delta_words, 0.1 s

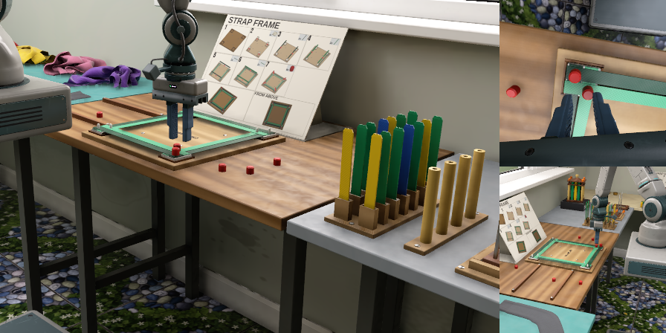R -137 361 1322, 0 100 0, -87 0 49, 24. Base. Camera 422, 1 31 95, 100 -3 0

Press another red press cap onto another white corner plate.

R right 37 up 15 near 21 tipaway 0 open 6 B500500500
